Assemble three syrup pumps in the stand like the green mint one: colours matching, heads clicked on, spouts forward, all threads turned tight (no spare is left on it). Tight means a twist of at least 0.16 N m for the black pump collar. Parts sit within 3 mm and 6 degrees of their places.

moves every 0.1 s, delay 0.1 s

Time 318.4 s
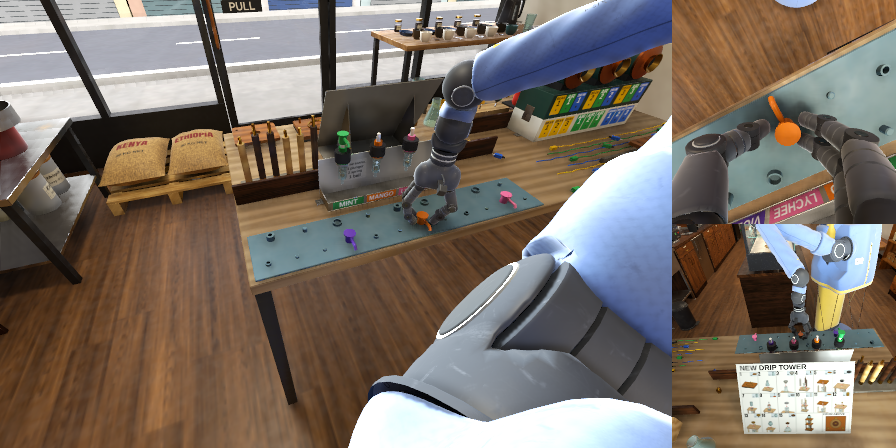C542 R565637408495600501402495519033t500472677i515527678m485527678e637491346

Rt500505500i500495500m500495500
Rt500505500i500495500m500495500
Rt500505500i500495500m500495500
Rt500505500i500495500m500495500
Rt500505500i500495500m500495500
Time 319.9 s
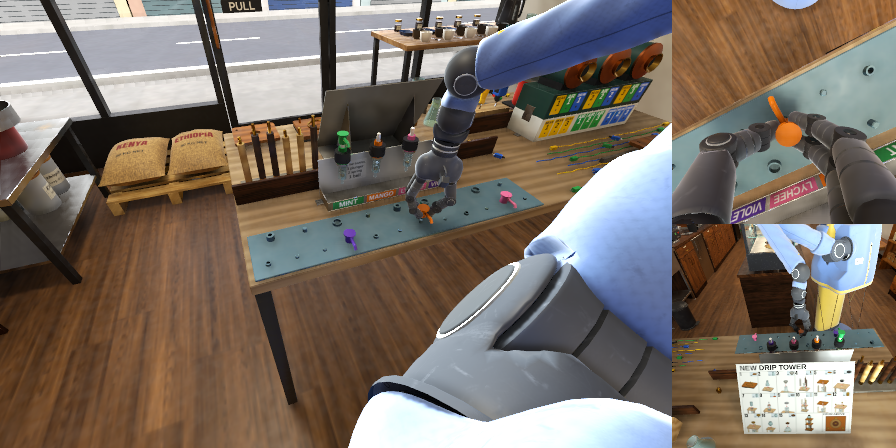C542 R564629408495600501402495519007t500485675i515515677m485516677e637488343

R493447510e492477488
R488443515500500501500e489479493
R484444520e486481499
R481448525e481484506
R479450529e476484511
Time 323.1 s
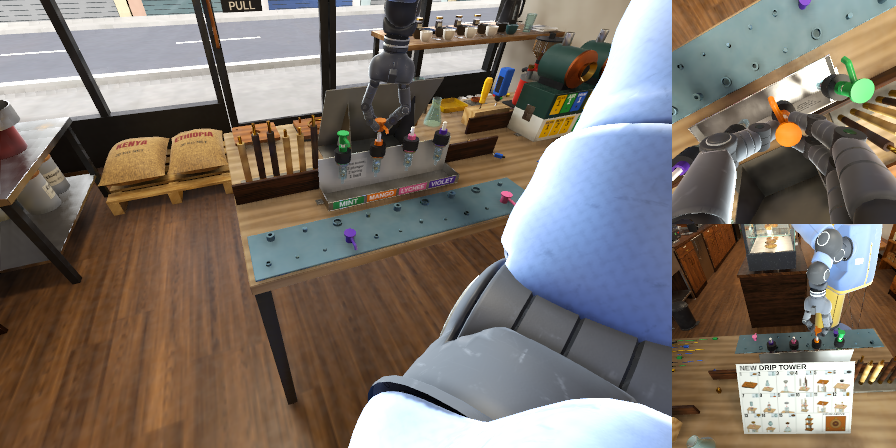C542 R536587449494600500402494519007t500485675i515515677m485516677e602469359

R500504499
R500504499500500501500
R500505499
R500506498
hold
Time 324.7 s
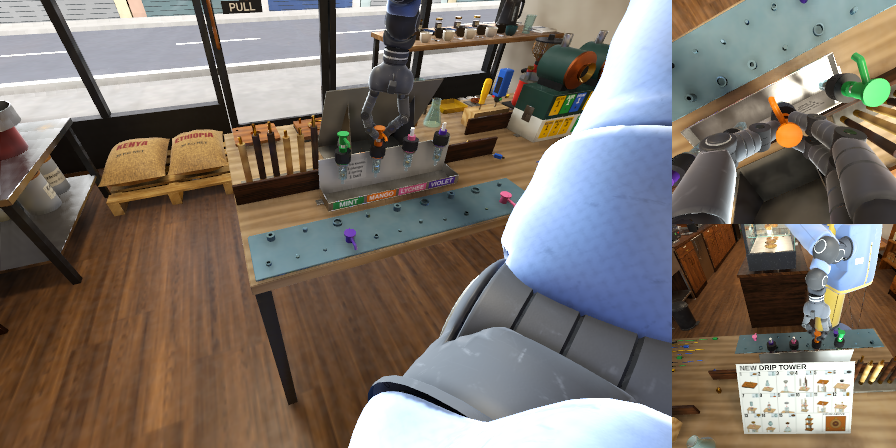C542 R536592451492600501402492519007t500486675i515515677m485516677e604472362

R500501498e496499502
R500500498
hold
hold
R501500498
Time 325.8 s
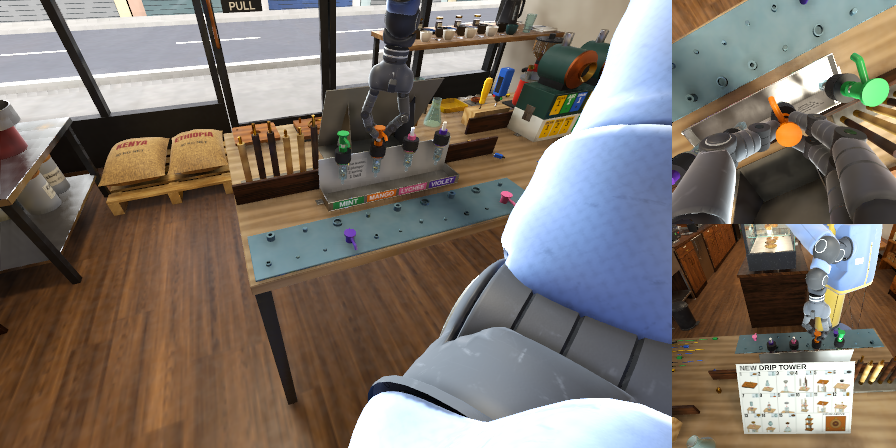C542 R536592450493600501402493519009t500485675i515515677m485516678e604471361

Rt500497500i500503500m500503500
Rt500497500i500503500m500504500
Rt500488501i500512500m500511500
hold
R500497498i500508500
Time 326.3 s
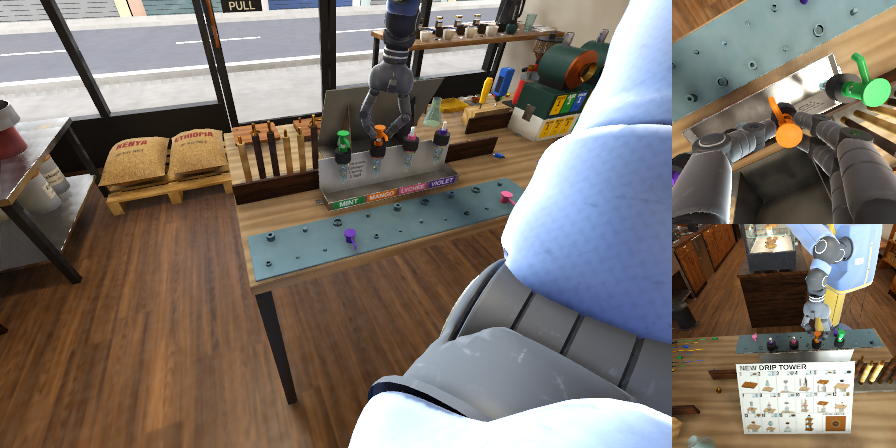C542 R536592450493600500402493519027t500475676i515524677m485525678e604471361

Rt500497500m500502500
hold
Rt500499500
R500493499
R500484498
R499477496
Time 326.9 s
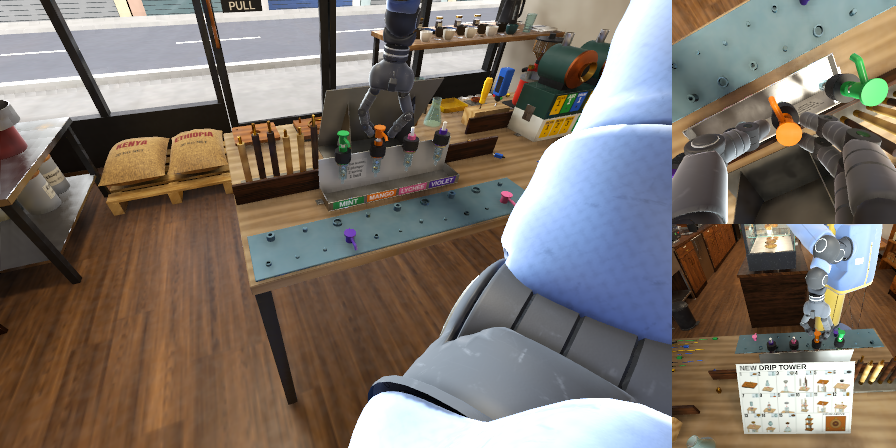C542 R536591450493600500402493519037t500470676i515529678m485529678e604470360

R498475493
R495482485
R490491473
R485501460500500499500
R482508450
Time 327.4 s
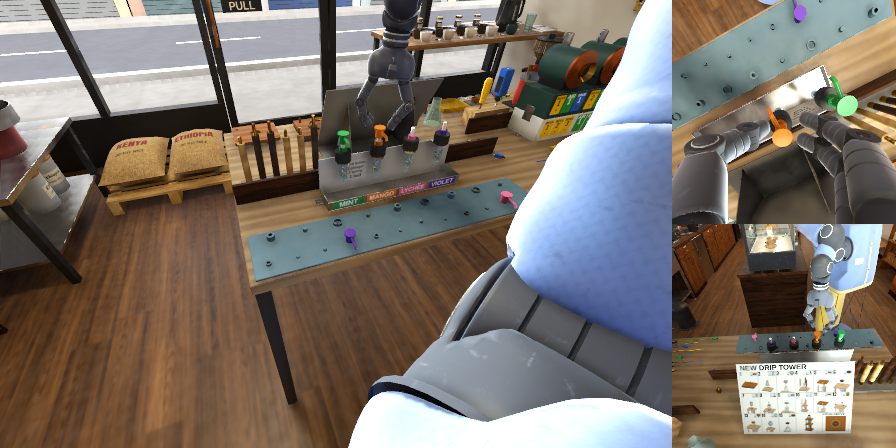C542 R533583442493600501402493519037t500470676i515529678m485529678e605466355

R479514444e515506494
R479519443e514508497
R479524444
R480528446499500500500
R481533449
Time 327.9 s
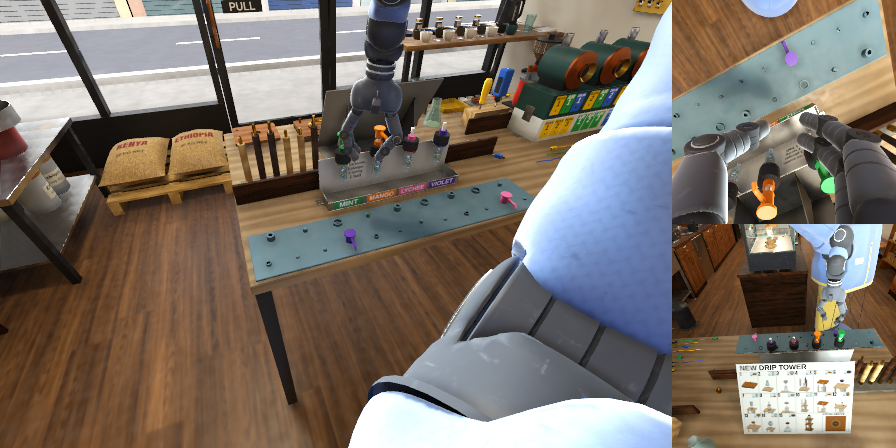C542 R522593414494600502402494519037t500470676i515529678m485529678e612469352

R482538452499500500500
R485541459
R488543467500500500500e494519521
R491542476
R494537485
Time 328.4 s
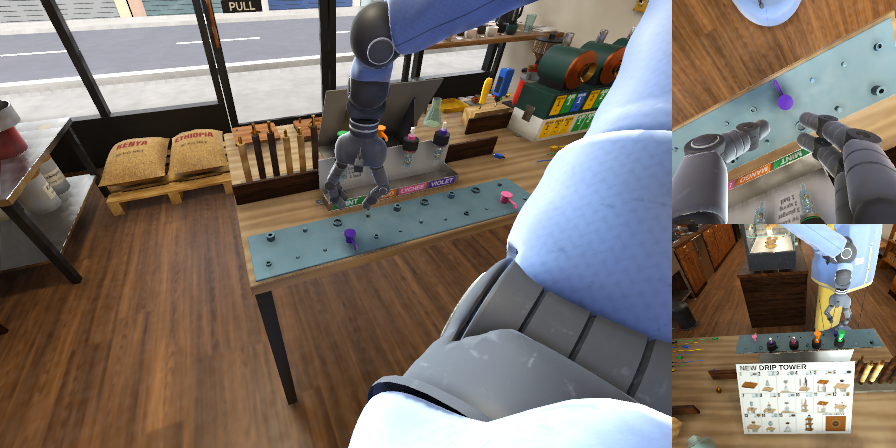C542 R514614394495600502402495519037t500470676i515529678m485529678e611476360

R498528493
R500519496
R500510498
hold
R500499499
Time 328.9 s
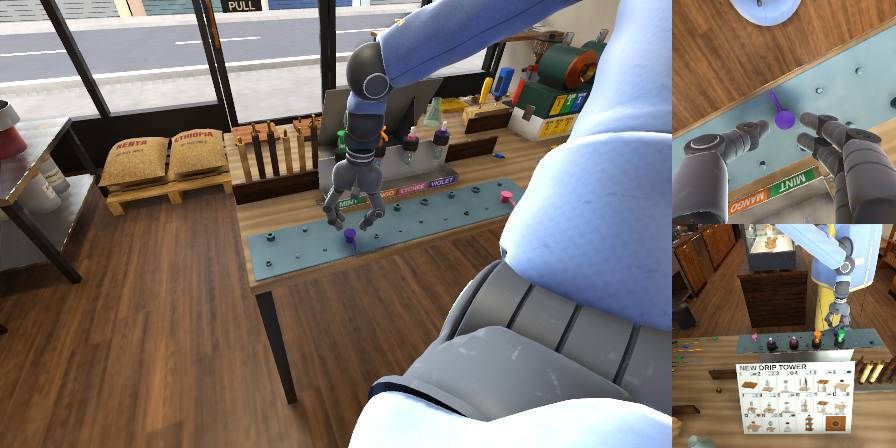C542 R513626391495600501402495519037t500470676i515529678m485529678e609483367

hold
hold
hold
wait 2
R500506498
R500514498
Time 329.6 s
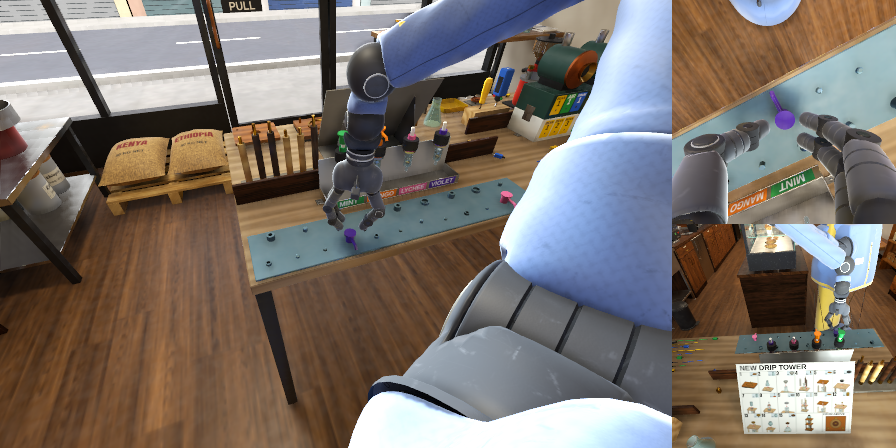C542 R513626391495600501402495519037t500470676i515529678m485529678e609483368

R500519498
R500519499
R500515499
R499510498
R499504498
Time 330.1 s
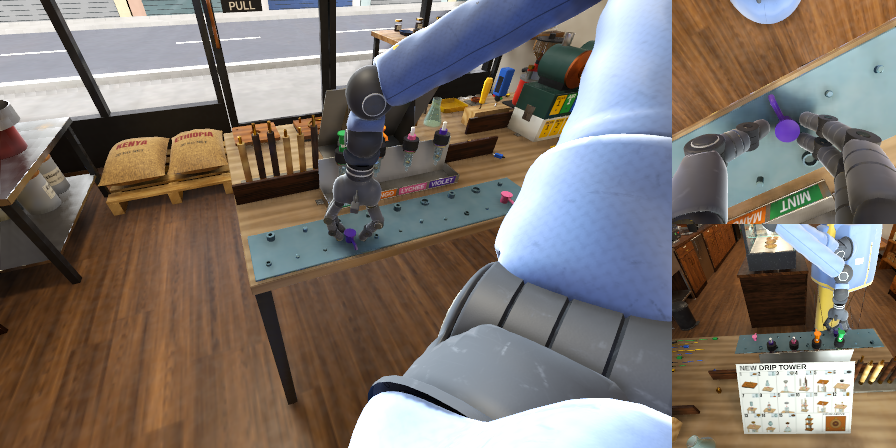C542 R513636391495600501402495519037t500470676i515529678m485529678e607489372

hold
hold
hold
R500499499t500504500i500496500m500496500
hold
Rt500504500m500496500
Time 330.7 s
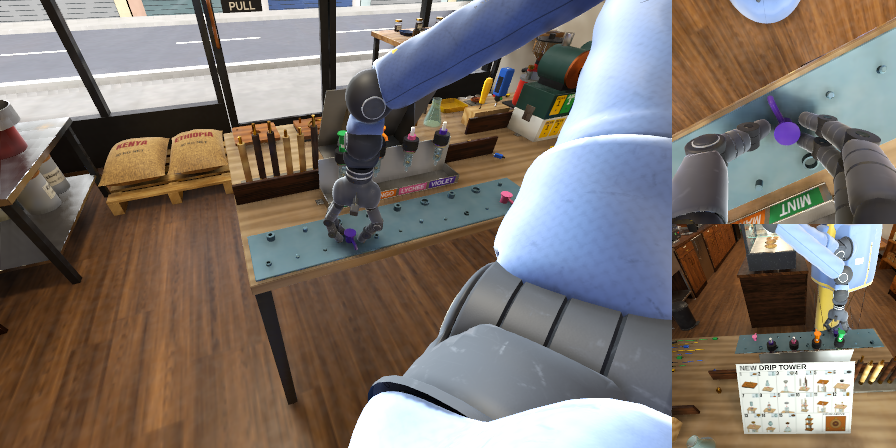C542 R513637391495600501402495519033t500472676i515527678m485527678e607490373

Rt500504500i500496500m500496500
Rt500504500m500496500
Rt500504500i500496500m500496500
Rt500504500i500496500m500496500
Rt500504500m500496500
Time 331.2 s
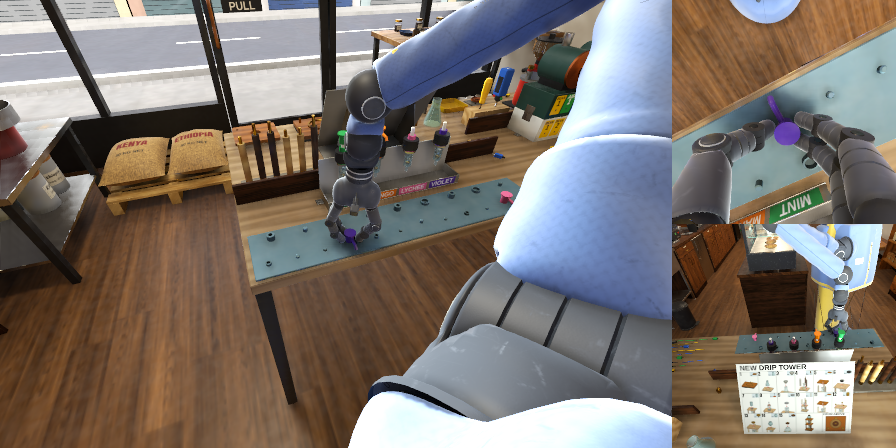C542 R513637391495600501402495519021t500478676i515522678m485521678e607490373

Rt500504500i500496500m500496500
Rt500504500i500496500m500496500
Rt500501500m500496500
Rt500504498i500497499m500497499
Rt500517492i500488495m500487494
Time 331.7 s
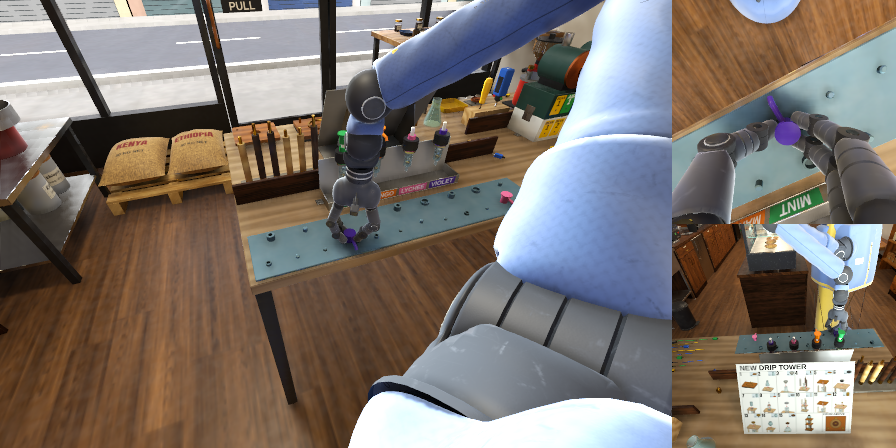C542 R513637391495600501402495519014t500481677i515518678m485517678e607490373

Rt500528485i500479491m500479490
R500494499t500530484i500477490m500476489
R500487499e502493494
R501477499
R502467501i500477490
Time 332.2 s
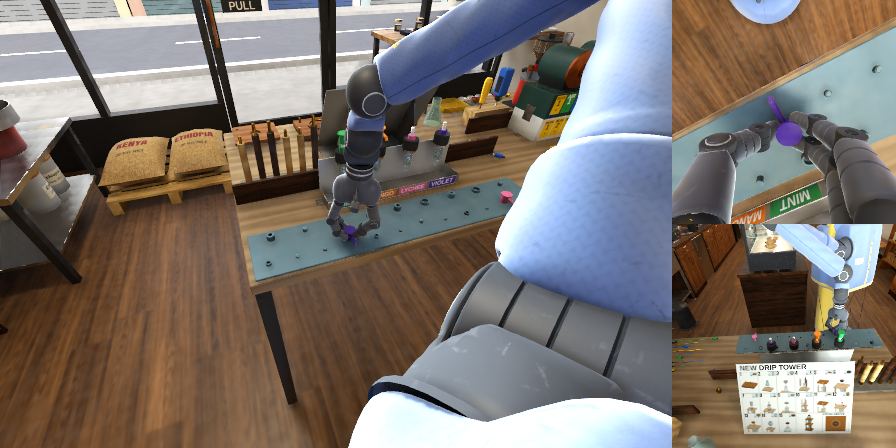C542 R513634391495600501402495519007t500486674i515516677m485515677e607488372

R506457505
R512450512
R519448519
R524449525e518481469
R529451530e515481470
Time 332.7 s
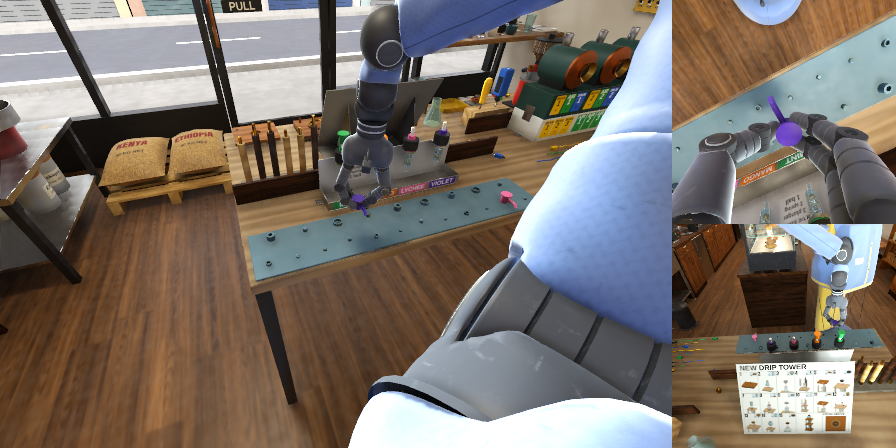C542 R520610397494600501402494519007t500486674i515516677m485515677e615479359

R533455534e512484473
R536459537e509486478
R537464539e504487483
R539466541e500488487
R539470541e497490491
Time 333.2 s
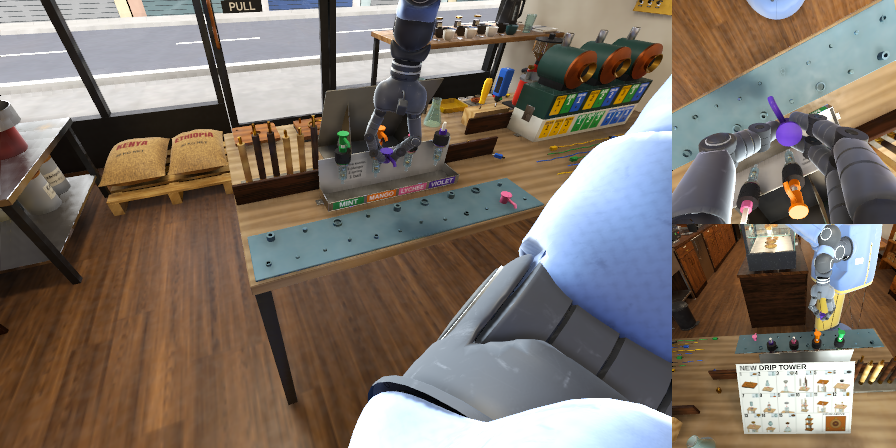C542 R538589416494600501402494519007t500486674i515516677m485515677e621470345

R540472542e494490494
R541474542501500500500e491491499
R542477543e489492503
R543479544
R543482544
